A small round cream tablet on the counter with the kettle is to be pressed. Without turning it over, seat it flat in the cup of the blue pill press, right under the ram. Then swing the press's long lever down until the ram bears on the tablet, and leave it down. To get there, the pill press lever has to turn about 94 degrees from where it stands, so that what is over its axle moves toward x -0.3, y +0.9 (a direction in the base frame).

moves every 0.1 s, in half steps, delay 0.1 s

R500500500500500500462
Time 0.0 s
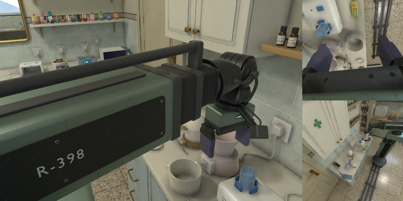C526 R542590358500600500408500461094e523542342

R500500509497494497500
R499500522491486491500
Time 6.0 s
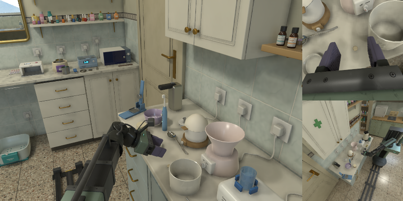C526 R508645430587549513515500401056e463620399

R500548500e500542500
R500542500e498542501
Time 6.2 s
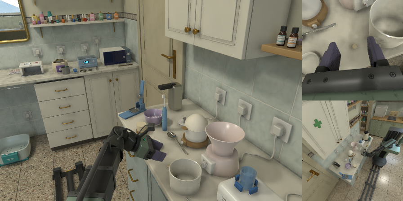C526 R508650430586549513515500401056e463625399

R500536500e496542500
R498528501e498532501
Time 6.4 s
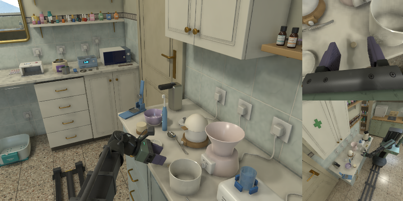C526 R508655430587547513515500401056e463630399

R500518500e498520501
R500510500e500510500
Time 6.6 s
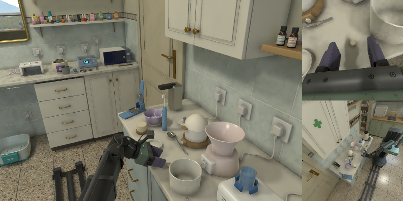C526 R508658430587547513515500401056e463634399

hold
hold
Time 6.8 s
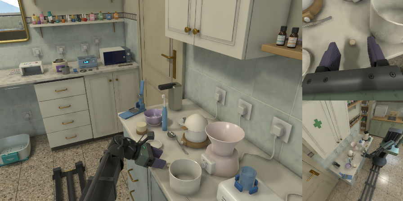C526 R508658430587547513515500401056e463635399

hold
R522506505500500504500
R540512511500500509500
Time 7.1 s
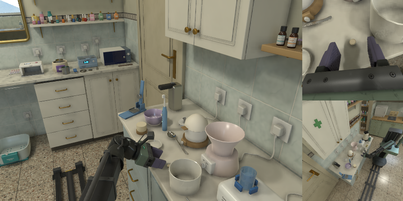C526 R508658430587547513515500401056e463635399

R542520510499500512500
R532524508498500516500
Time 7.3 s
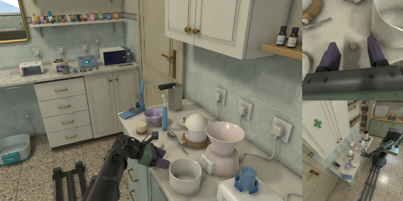C526 R512660432586550513515500401056e467635401

R520520504499500513500
R509510500500500509500
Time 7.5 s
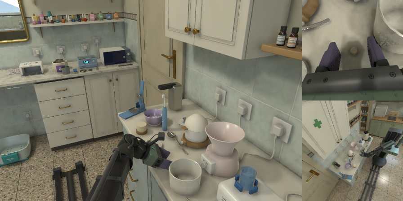C526 R516662432583555512515500401056e472636402

R502504499
hold
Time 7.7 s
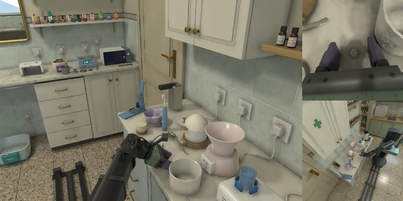C526 R517664433581558512515501401056e473636402

hold
R500508500498502505460
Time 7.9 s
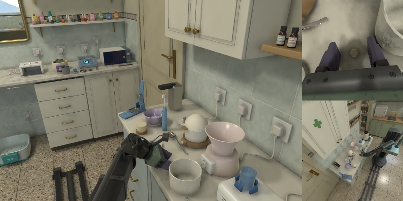C526 R517664433580558512515501401056e473635402

R503514501497502508500
R503510501498500505500
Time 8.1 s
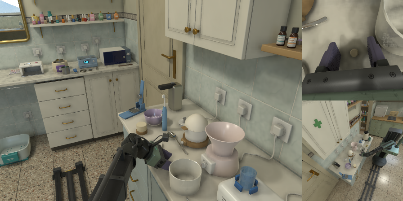C526 R517664433580559511514500401056e474635402

hold
hold
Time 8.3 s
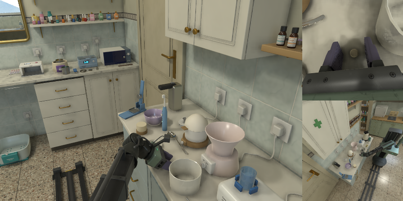C526 R517666433578561511514500401038e475636403

hold
hold
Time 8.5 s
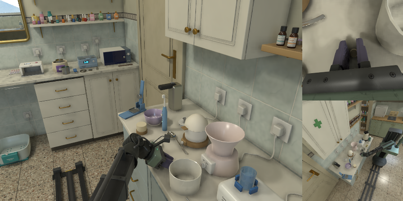C526 R517666433578561511514500401017e475636403

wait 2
R498494501e500494500
R500482500e500480500
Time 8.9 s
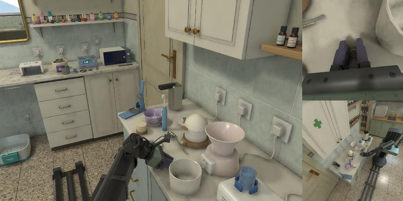C526 R517666433578561511514500401017e474636403

R500466500e500468500
R500456500e500458500
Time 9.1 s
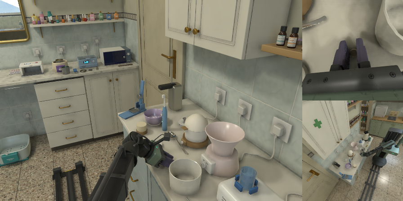C526 R517663433578561511514500401017e474634403

R500452500e500456500
R500458500e502458499
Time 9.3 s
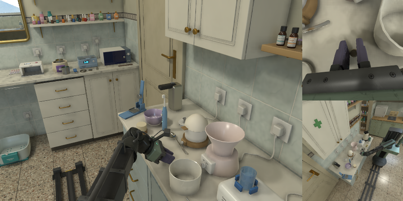C526 R517658433578561511514500401017e474629403

R500474500e502472499
Re502490499
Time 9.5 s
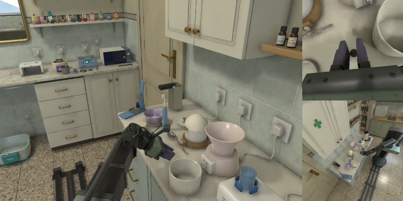C526 R517653433578561511514500401017e474624403

R500500500
hold
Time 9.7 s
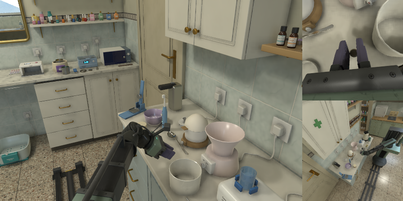C526 R517653433578561511514500401017e474623403

hold
R494494507500494496500
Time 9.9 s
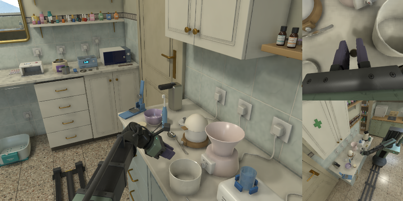C526 R517653433578561511514500401017e474623403

R488486516502488490500
R481478526502480486500
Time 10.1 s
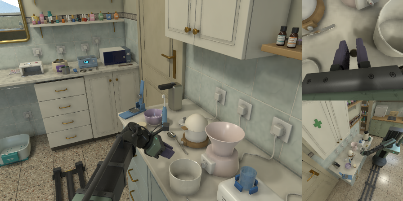C526 R516652434579559513517500401017e474623403

R475474533503474483500
R471474539506472484500
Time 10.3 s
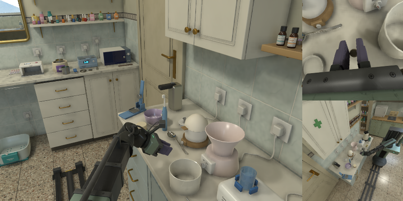C526 R514650437581554521525499403017e471623402

R470478542505470487500
R470484542505466491500
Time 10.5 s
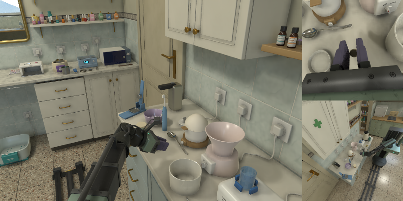C526 R511647442582549531536500407017e468623402

R469488544504466494500
R469494544503466497500
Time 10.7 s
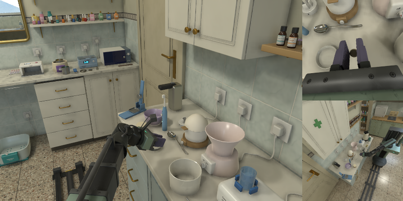C526 R507646446578546542548500412017e466623401

R471498544500466500500
R477500537501472502500
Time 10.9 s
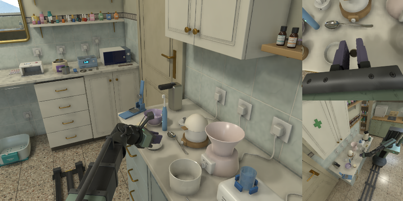C526 R504645451573545552558499419017e465623401

R482500528501478502500
R490500513
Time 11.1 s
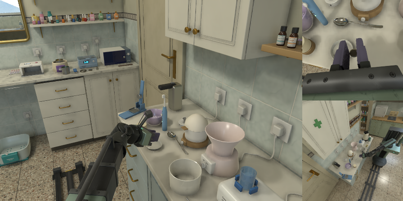C526 R501645455567545559566500425017e466623402

R497500503
R500500500500498500500
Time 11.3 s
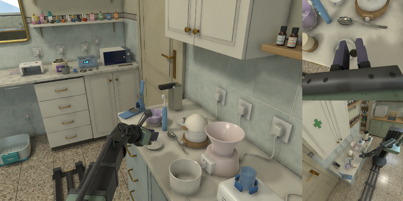C526 R501645456565545561568500427017e466623402

hold
hold
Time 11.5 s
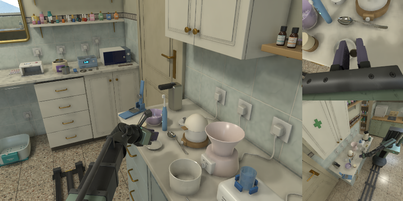C526 R501645456565545561569500428017e466623402

hold
B505500500
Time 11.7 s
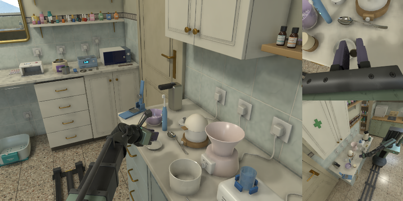C526 R501645456565545561569500428017e466623401

B514500500
B524500500
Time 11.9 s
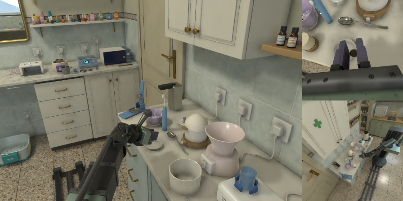C526 R500645457565545562569500428017e466623402

B533499500
B541499500
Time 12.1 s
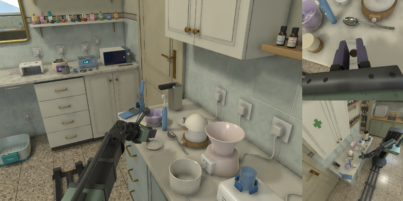C526 R498645463565545562569500428017e464623407

B549500499
B555500499
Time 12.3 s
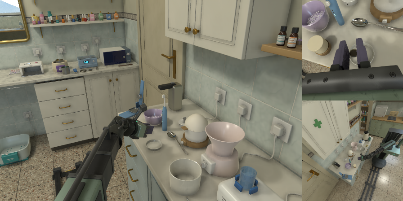C526 R494645472565545561569500428017e460623415

B560499500
B563499500
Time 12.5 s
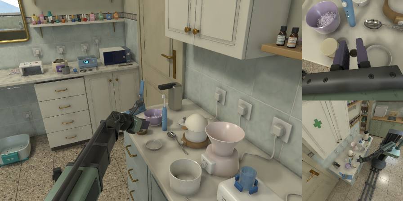C526 R489645484565545561569500427017e456623426

B566500500
B567499500
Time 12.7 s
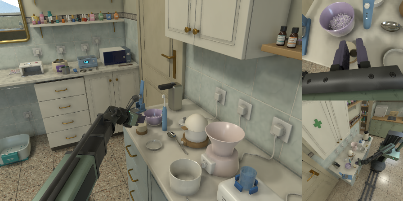C526 R484645497565545561569500427017e450623439

R501500502 B566499499
B563500499
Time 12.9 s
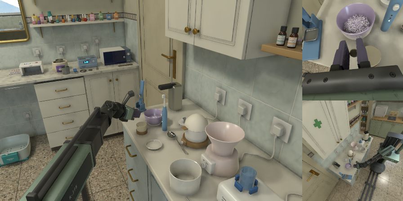C526 R478645512565545561569500427017e445623453

B560499500
B555499500
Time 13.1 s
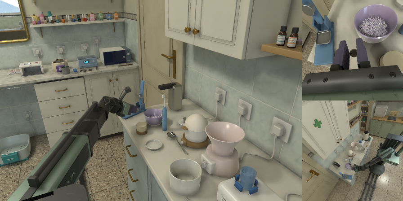C526 R473645524565545561569500427017e439623467

B549500500
B542500500
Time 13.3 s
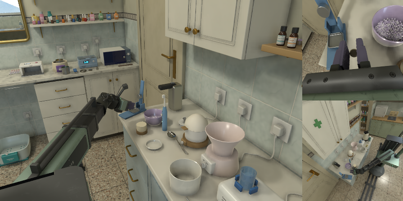C526 R468645536565545561569500427017e435623478

B535500499
B526500499
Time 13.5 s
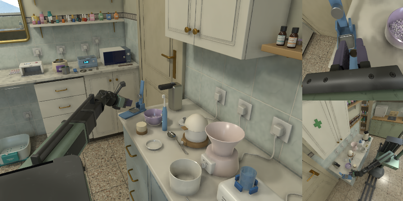C526 R465645544565545561569500427017e431623487

B516500500
B506500500
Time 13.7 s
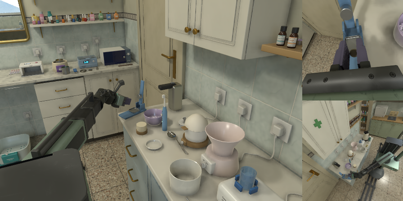C526 R463645549565545561569500427017e428623493

hold
hold
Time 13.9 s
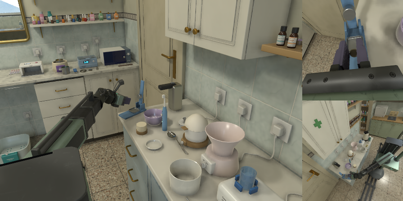C526 R463645549565545561568500427017e428623495

hold
hold
hold
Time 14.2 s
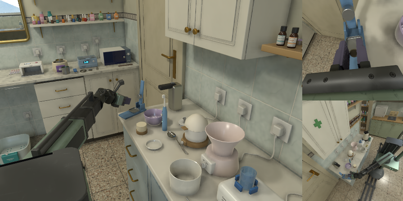C526 R463645549565545561569500427017e428623494

R500510500e500510500
R500524500e500524500
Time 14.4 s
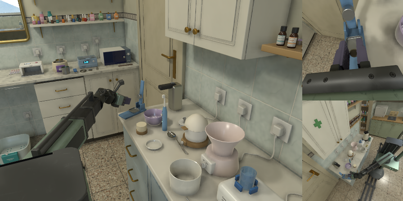C526 R463645549565545561569500427017e428623494

R500536500e500536500
R500538500e500538500
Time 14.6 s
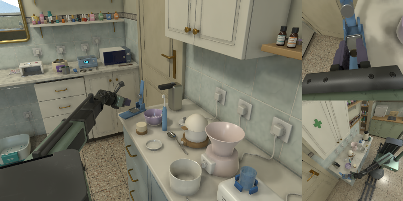C526 R463649549565545561569500427017e428626494

R500530500e500530500
hold
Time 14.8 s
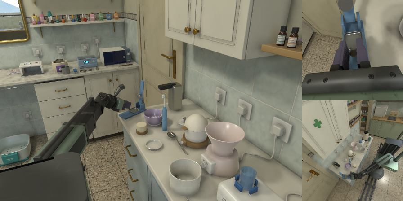C526 R463653549565545561569500427017e428630494

hold
R501498502
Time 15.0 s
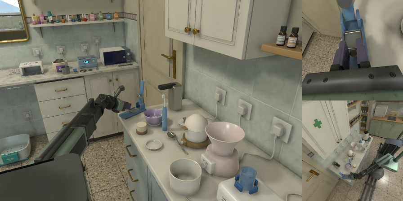C526 R463654549565545561569500427017e428632494

R510502513
R522506525499500503500
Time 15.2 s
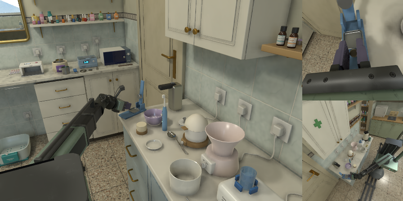C526 R463654550565545561569500427017e428632495

R528512533494500507500
R530516532491500509500
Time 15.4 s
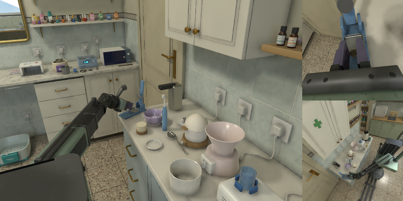C526 R466655553564547561569500427017e430632497

R524520524490500511500
R516524517490500511500
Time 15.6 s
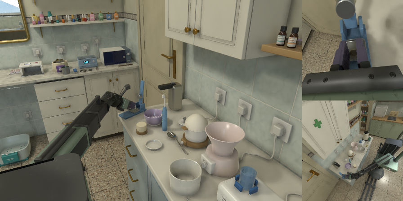C526 R469657556563551559568500427017e434632502

R509520509492500510500
R506518504493500508500
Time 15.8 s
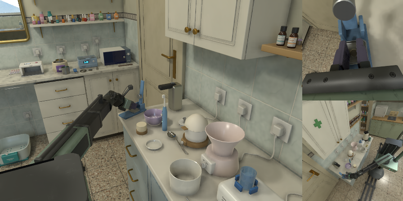C526 R471659558560556557569500427017e436632505

R503512501494500505500
R501508502495500504500
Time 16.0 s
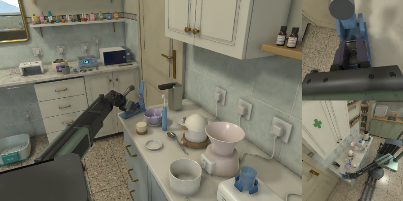C526 R471661558559559555569500427017e438632507

hold
hold
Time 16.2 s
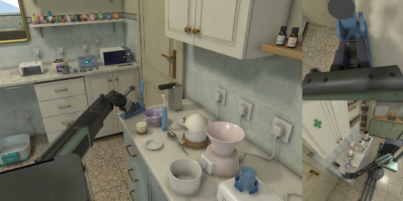C526 R471661558558561554569500427017e438632507

hold
R500500500501500502504
hold
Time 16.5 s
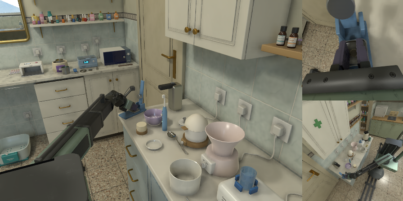C526 R471661558558561554569500427017e438632507

hold
hold
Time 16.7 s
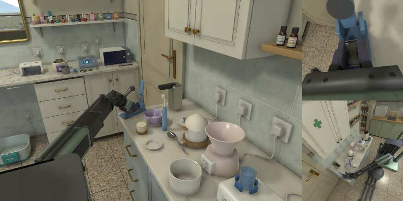C526 R471662558558561555569501427021e438632507

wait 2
R500496500
R500488500e501488502
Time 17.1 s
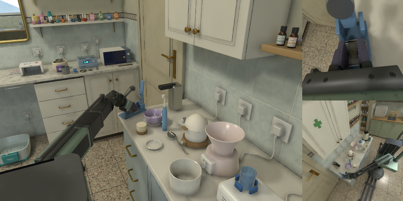C526 R471661558558561555569500427021e438632507

R500478500e501476502
R500466500e500466500
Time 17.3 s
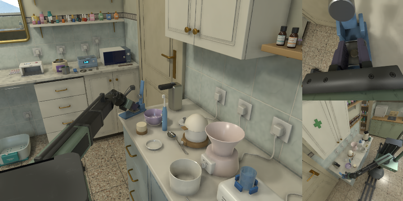C526 R471659558558561555569500427021e439629507

R500456500e500460500
R500446500e497456499
